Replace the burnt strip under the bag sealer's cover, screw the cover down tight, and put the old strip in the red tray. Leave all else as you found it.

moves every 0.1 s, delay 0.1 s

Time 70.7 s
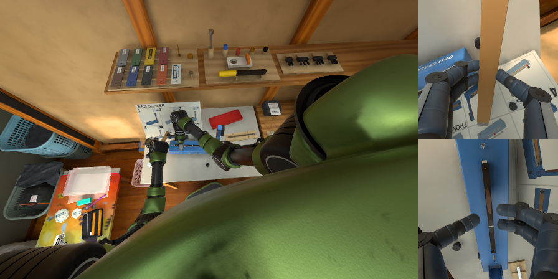C566 R458715340496600504503496600022t500480630i512519631m488519630e521643295 L420712332494597523412484544019t500518644i512481646m488482646e447650226 E473566

R501499499500500500500
hold
R506504501499500499500
R515511501498500498500
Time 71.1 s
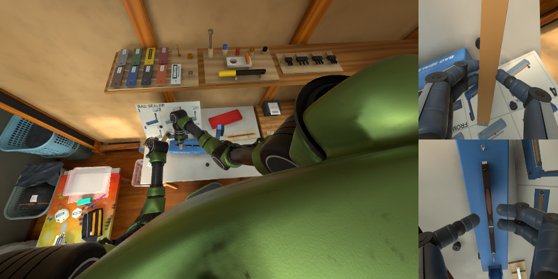C566 R457715340496600504503496600022t500480630i512519631m488519630e520643296 L419712333494597523412484544019t500518644i512481646m488482646e446650226 E473566

R524518502498500497500
R528521502497500497500
R524523501
R516523500
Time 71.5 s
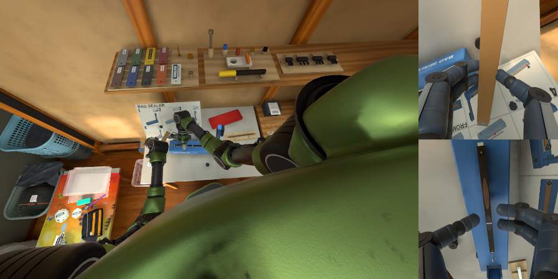C566 R465721341499600501503499600022t500480630i512519631m488519630e522643296 L419712332494597523412484544019t500518644i512481646m488482646e446650226 E473566

R508521500500500499500
R503516499500500499500
R501509499
R500504499
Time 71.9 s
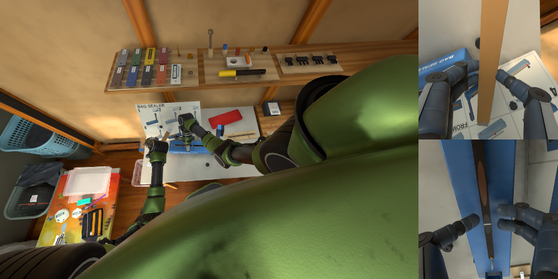C566 R468728341500600500503500600022t500480630i512519631m488519630e521643298 L419712332494597523412484544019t500518644i512481646m488482646e446650226 E473566

hold
hold
Lt500473487i500526488m500527487
hold
Rt500504500i500495500m500496500
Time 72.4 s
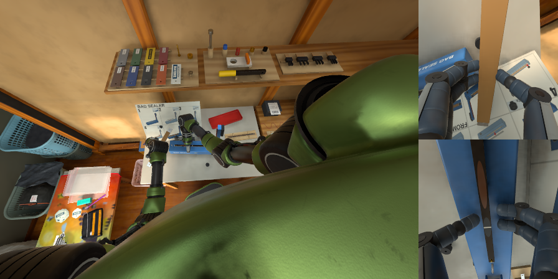C566 R467729341500600500503500600022t500480630i512519631m488519630e521642298 L419712332494597523412484544019t500518644i512482646m488482646e446650226 E473566

Rt500505500m500495500
Rt500505500i500495500
Rt500505500i500495500m500495500
Rt500505500i500495500m500495500
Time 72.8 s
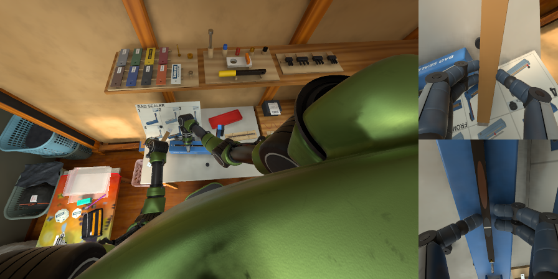C566 R467729341500600500503500600012t500485630i512514631m488514630e521642298 L419712332494597523412484544019t500518644i512482646m488482646e446650226 E473566

Rt500501500i500495500m500495500
Rt500499500i500495500m500495500
Ri500495499m500495500
Ri500500499m500495500
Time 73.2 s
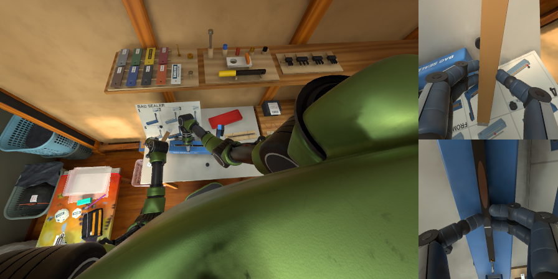C566 R467729341500600500503500600006t500486630i512509631m488509631e521642298 L419712333494597523412484544019t500518644i512482646m488482646e446650226 E473566

R501500499t500502499i500499499m500500499
Rt500505498i500498499m500499499
Rt500505497i500497499
Rt500504498m500498499
hold
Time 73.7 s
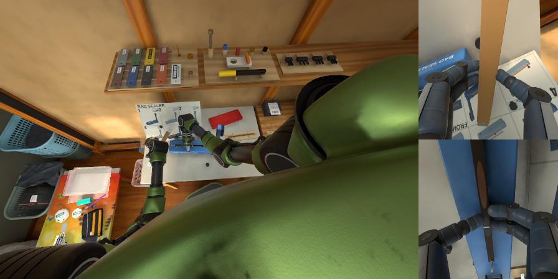C566 R467728341500600500503500600003t500488628i512508630m488508630e521642298 L419712333494597523412484544019t500518644i512482646m488482646e446650226 E473566

Rt500503499m500497499
Ri500496498m500497498
hold
Rt500504498i500495498m500496498
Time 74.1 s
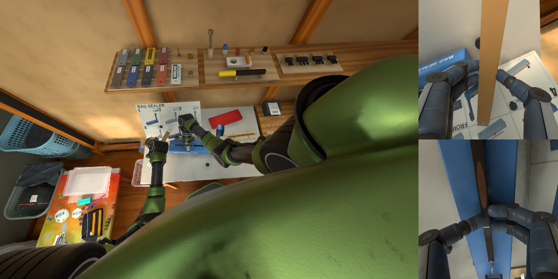C566 R467728341500600500503500600003t500488628i512508630m488508630e521642298 L419712332494597523412484544019t500518644i512482646m488482646e446650226 E473566

hold
R501498499t500505497i500495497m500495497
R501494499
R501488499
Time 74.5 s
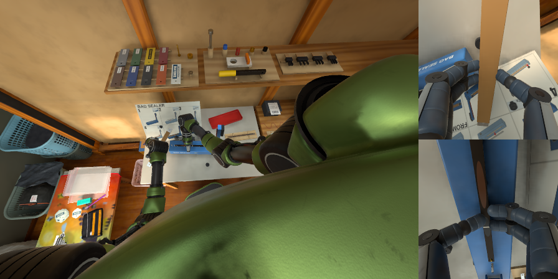C566 R468728341500600500503500600003t500488628i512508630m488508630e521643297 L419712332494597523412484544019t500518644i512482646m488482646e446650226 E473566

R500481499
R502474501501505500500
R505468505503513501500
R509463510506523501500
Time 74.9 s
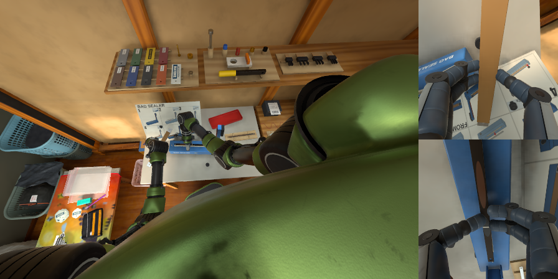C566 R468720342500600501508499600002t500488628i512507630m488507630e524644295 L419712332494597523412484544019t500518644i512482646m488482646e447650226 E473566

R512459513508532502500
R515458516509538503500
R517458516509540505500
R519461518508541506500
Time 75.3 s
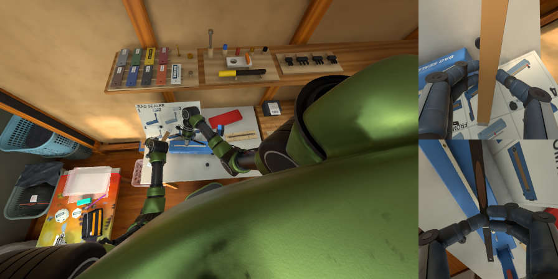C566 R472707347499599511546491588002t500488628i512507630m488507630e532647287 L419712332494597523412484544019t500518644i512482646m488482646e446650226 E473566

R523466519507541507500
R528472521506542507500
R535478522504542506500
R541483524502542506500
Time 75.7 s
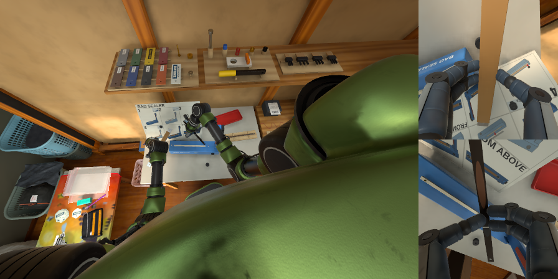C566 R481697355499598518583490556002t500488628i512507630m488507630e539649280 L419712333494597523412484544019t500518644i512482646m488482646e446650226 E473566

R546489525501541506500
R551495527500541505500
R556500528498542505500
R559505529497542504500
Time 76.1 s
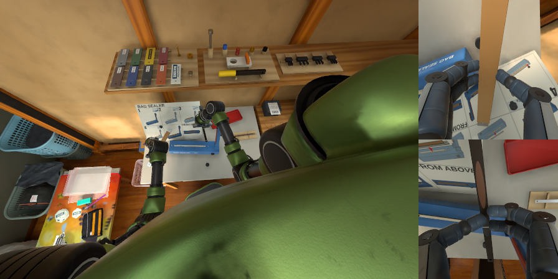C566 R497694364501598517599497511002t500488628i512507630m488507630e543650275 L419712333494597523412484544019t500518644i512482646m488482646e446650226 E473566

R561509530497542504500
R560513533497542503500
R557517536498542503500
R552521541499541504500
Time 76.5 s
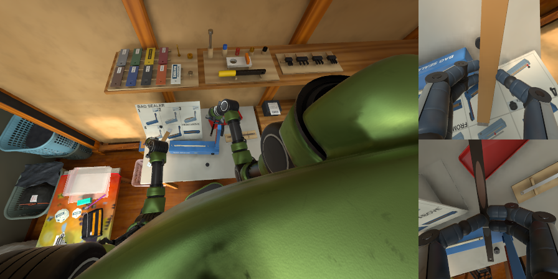C566 R517698375504599512593501462002t500488628i512507630m488507630e544650276 L419712333494597523412484544019t500518644i512482646m488482646e446650226 E473566

R547526545501541505500 Lt500474488i500526487m500528486
R539532550502541507500
R529539554503539509500
R520546554504536510500
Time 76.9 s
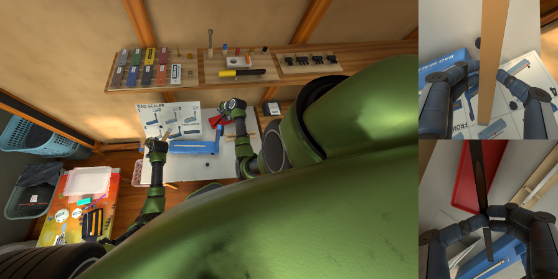C566 R531709391500599511565508424002t500488628i512507630m488507630e545649285 L419712333494597523412484544019t500519644i512482646m488482646e446650226 E473566

R513551550505531510500
R509551539504524508500
R505545525503515505500
R503533513502508502500
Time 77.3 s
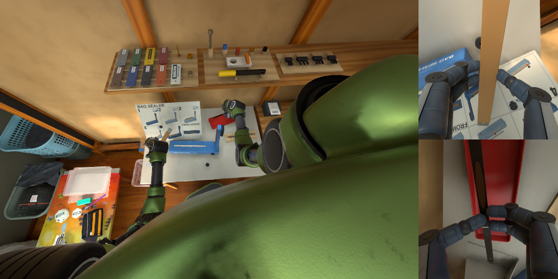C566 R535725405494599515538516409001t500488628i512507630m488507630e545645299 L419712332494597523412484544019t500519644i512482645m488482646e446650226 E473566

R500519504
hold
R499501499
hold
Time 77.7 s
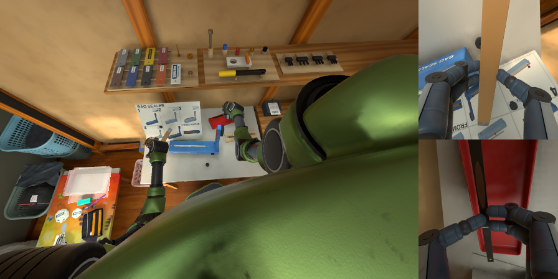C566 R535730407494599516535517408001t500488628i512507630m488507630e545644302 L419712332493597523412483544019t500519644i512482645m488482646e446650226 E473566

hold
R499511500501501500500
R498521501
R498525501
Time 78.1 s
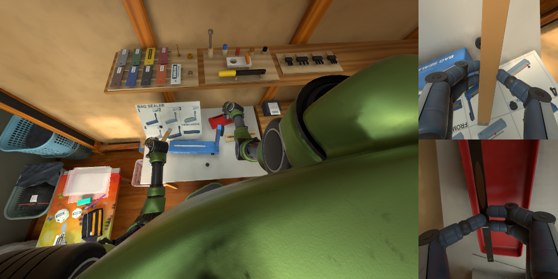C566 R535734407494598516534517408001t500488628i512507630m488507630e545643304 L419712332494597523412484544019t500519644i512482645m488482646e446650226 E473566

R499522501
R499520499
R499517499
R500511498
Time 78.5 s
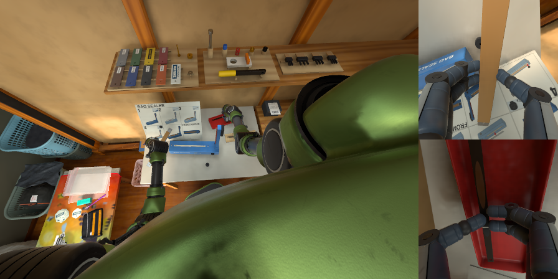C566 R534741408494598517534518408001t500488628i512507630m488507630e545641310 L419712332494597523412484544019t500519644i512482645m488482646e446650226 E473566

R500505499
hold
R500499499
hold
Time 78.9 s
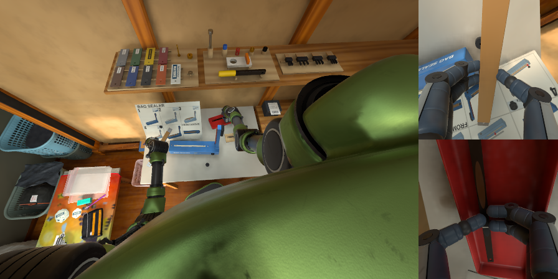C566 R534743408494598517534518408001t500488628i512507630m488507630e545640312 L419712332494597523412484544019t500519644i512482645m488482646e446650226 E473566

hold
Ri500497499m500498499
Rt500501499i500502500m500502500
Rt500496501i500507501m500507501
Rt500494502i500509501m500509501
Rt500494502
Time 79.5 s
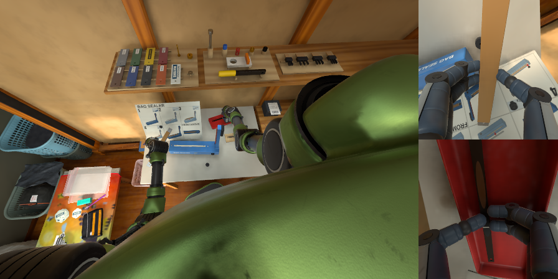C566 R534743408494598517534518408006t500487628i512510630m488510630e545640312 L419712332494597523412484544019t500519644i512482645m488482646e446650226 E473566

Rt500496501
Rt500499500
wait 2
Lt500472487i500525489m500526487
R500495499
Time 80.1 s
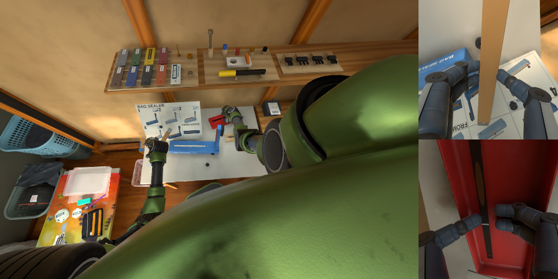C566 R534743408494598517534518408016t500483630i512516631m488516631e545640312 L419712332494597523412484544019t500519644i512482645m488482646e446650226 E473566

R500488499
R500478498500501500500
R502469496500502500500
R512467488503508500500
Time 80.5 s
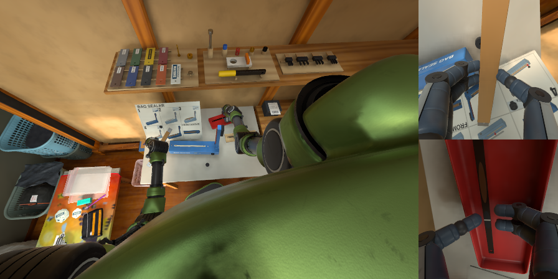C566 R535737408494598517534518407016t500483630i512516631m488516631e545642306 L419712332494597523412484544019t500519644i512482646m488482646e446650226 E473566

R526473477508516500500
R539480463509521500500
R548485453508520500500
R553489447503516500500
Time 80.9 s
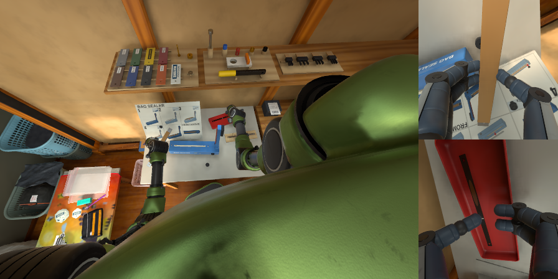C566 R546729398498597525515525404016t500483630i512516631m488516631e546648286 L419712332494597523412484544019t500519644i512482646m488482646e446650226 E473566

R554492443497509500500
R553495442491503499500
R552496443486499499500
R546499449483496499500
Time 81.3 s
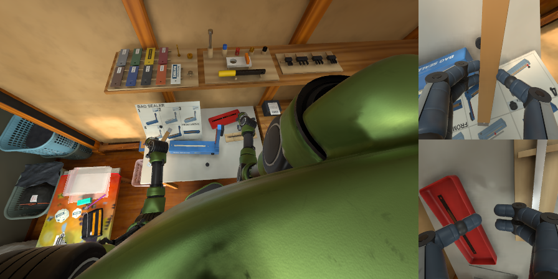C566 R565727377500599516509516402016t500483630i512516631m488516631e545650272 L419712333494597523412484544019t500519644i512482646m488482646e446650226 E473566

R538502459482494500500
R526503471484495500500
R515502484
hold
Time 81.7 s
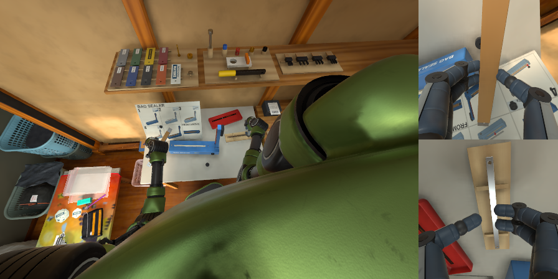C566 R573728368499600501513502401016t500483630i512516631m488516631e546650272 L419712333494597523412484544019t500519644i512482646m488482646e446650226 E473566

R502500497
hold
hold
R490507497500499500500t500497500i500503500m500503500
R480514495
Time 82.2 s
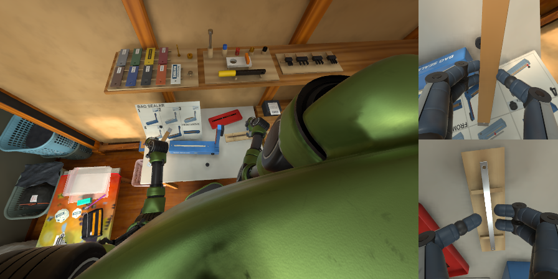C566 R574728368500600500514500401017t500483630i512516631m488516631e546650272 L419712333494597523412484544019t500519644i512482646m488482646e446650226 E473566

R474520493
R475522494
R482523495
R489522496
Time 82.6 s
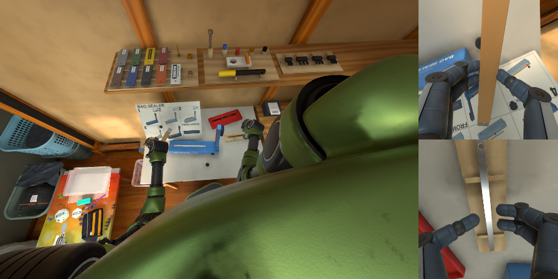C566 R566735366500600500515500401022t500480630i512519631m488519631e545650271 L419712333494597523412484544019t500519644i512482646m488482646e446650226 E473566

R495518498
R499513498
R500507499
hold
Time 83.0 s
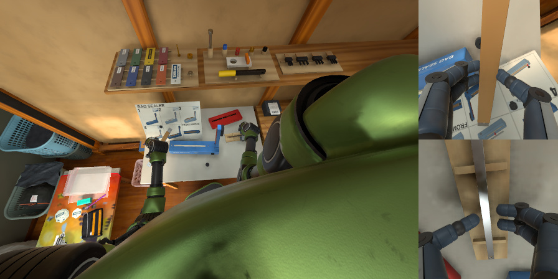C566 R564741366500600500514500401022t500480630i512519631m488519631e546650272 L419712333494597523412484544019t500519644i512482646m488482646e446650226 E473566

hold
hold
Rt500504500i500495500m500496500
Rt500505500m500495500
Rt500505500i500495500m500495500
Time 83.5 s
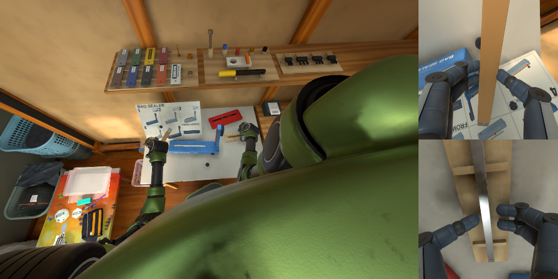C566 R564741366500600500514500401019t500481630i512517631m488517631e546650273 L419712333494597523412484544019t500519644i512482646m488482646e446650226 E473566

Rt500505500i500495500m500495500
Rt500505500i500495500m500495500
Rt500505500i500495500m500495500
Rt500505500i500497500m500495500
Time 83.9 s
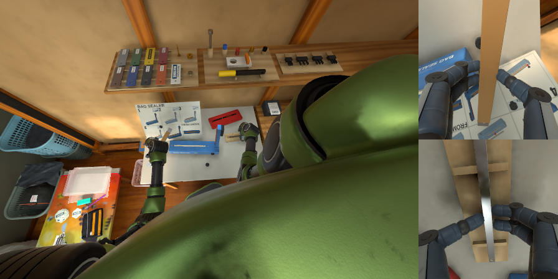C566 R564741366500600500514500401007t500487630i512512631m488512631e546650272 L419712333494597523412484544019t500519644i512482646m488482646e446650226 E473566

Rt500501499i500499499m500499499
Rt500503498i500497498m500498498
Rt500502498
Rt500503498i500497498m500497498
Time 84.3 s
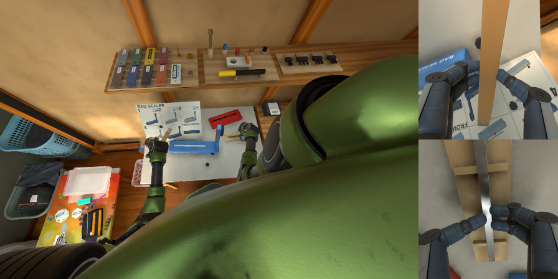C566 R564741366500600500514500401004t500490629i512510631m488510631e546650273 L419712333494597523412484544019t500519644i512482646m488482646e446650226 E473566

Ri500497499m500497499
hold
hold
R500496499
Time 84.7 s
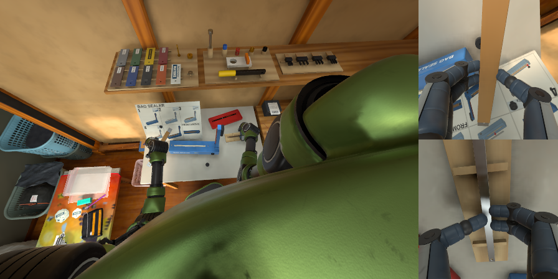C566 R564741366500600500514500401002t500490628i512509630m488509630e546650272 L419712333494597523412484544019t500519644i512482646m488482646e446650226 E473566

R500491499
R500484499
R499478500500499499500
R492473501501495499500
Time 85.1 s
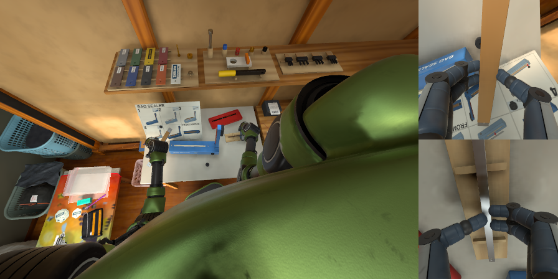C566 R564738366500600500514500401002t500490628i512509630m488509630e545650271 L419712333494597523412484544019t500519644i512482646m488482646e446650226 E473566

R483468503501490499500
R469461507502483498500
R456455511503476497500
R448451512504472496500
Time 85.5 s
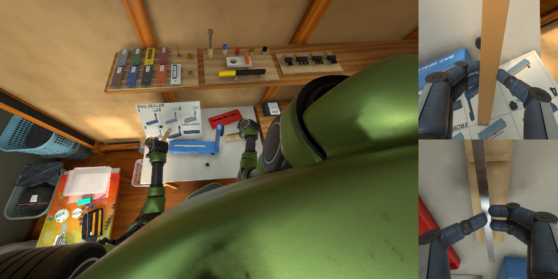C566 R558727368502600502527501404002t500490628i512509630m488509630e544650267 L419712333493597523412483544019t500519644i512482646m488482646e446650226 E473566

R444449512504469496500
R442449512503467496500
R440450511503466495500
R438453507502464494500
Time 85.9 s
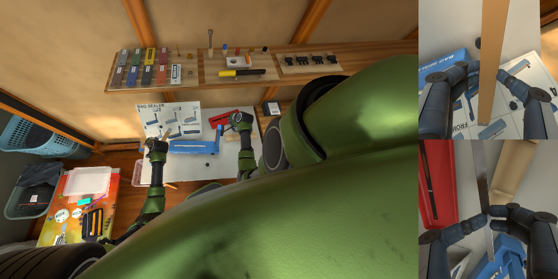C566 R539711372506600507559502420001t500490628i512509630m488509630e545650268 L419712333493597523412484544019t500519644i512482646m488482646e446650226 E473566

R437457501502462494500
R438464494502460494500
R439472488501459494500
R441481481501459494500
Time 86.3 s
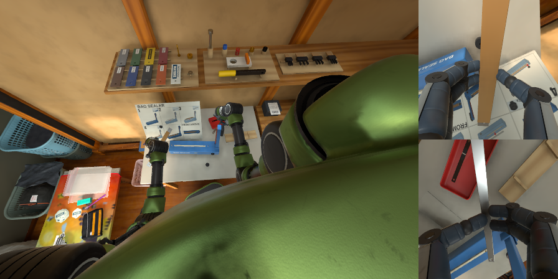C566 R519697373510599513588498452001t500490628i512508630m488508630e544650273 L419712333493597523412484544019t500519644i512482646m488482646e446650226 E473566

R443488475500459494500
R447497469500459493500
R449503465499458493500
R452509464498458493500
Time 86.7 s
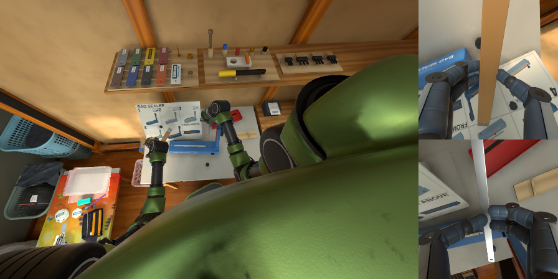C566 R500694365511598519599490497001t500491628i512508630m488508630e543650274 L419712333493597523412484544019t500519644i512482646m488482646e446650226 E473566

R455512465497459494500
R459516467496459494500
R463518470494459494500
R467521473493459495500
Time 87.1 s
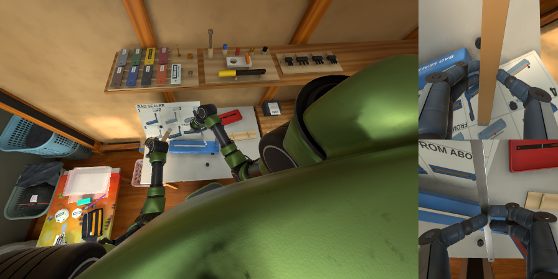C566 R485698354509597521588482544000t500491628i512508630m488508630e540649278 L419712333494597523412484544019t500519644i512482646m488482646e446650226 E473566

R470523477491459496500
R475526480490460497500
R478528483489460498500
R481530485488460499500
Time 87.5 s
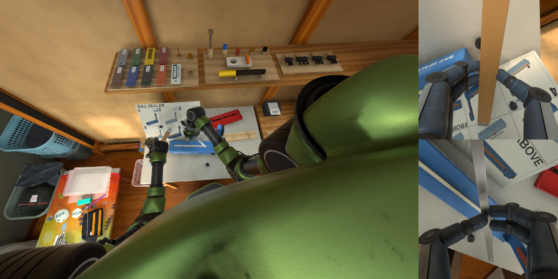C566 R475706346506599515557484581000t500491628i512508630m488508630e534648285 L419712333494597523412484544019t500519644i512482646m488482646e446650226 E473566

R482531486488461500500
R484531488489463501500i500498499
R486530489491468502500
R492527492494478502500
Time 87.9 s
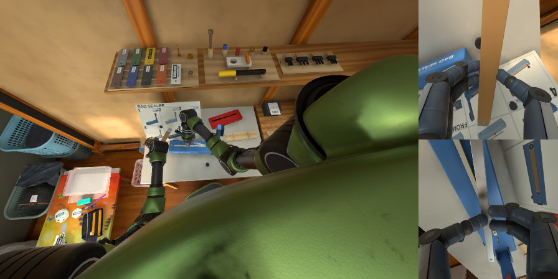C566 R469717342502600504516496599000t500491628i512508630m488508630e525645293 L419712332494597523412484544019t500519644i512482646m488482646e446650226 E473566

R496524495t500502500
R499516497m500498499
R500508499500499500500t500503499i500498499
Rt500503499m500497499
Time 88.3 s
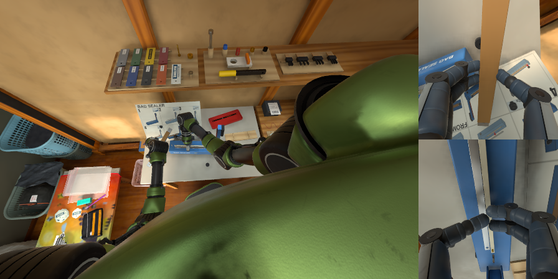C566 R467725340500600500502500600000t500494627i512506629m488506629e522643296 L419712332494597523412484544019t500519644i512482646m488482646e446650226 E473566

Ri500497499
R501499499t500503499i500497499m500497499
hold
Rt500499501i500500501m500500501
hold
R500498497t500495502i500504502m500505502
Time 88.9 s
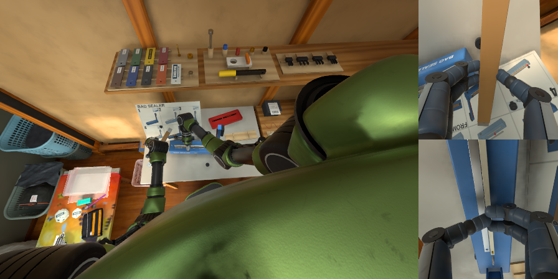C566 R468725340501600500502500600000t500494628i512505630m488505630e522643296 L419712332494597523412484544019t500519644i512482646m488482646e446650226 E473566

R500496493t500484504i500516503m500516503
R500496490502500500500t500474504i500524503m500524503
R501497488504500500500t500475503i500525502m500524502
R501499487506500500500i500517501
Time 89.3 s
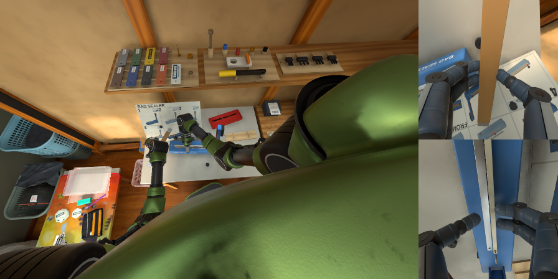C566 R467724338501600502502498600036t500472632i512525633m488525633e524644293 L419712332494597523412484544019t500519644i512482646m488482646e446650226 E473566

R501500486507500500500
R500501487509500500500
R500502487510500500500
R500503486510500500500m500501500
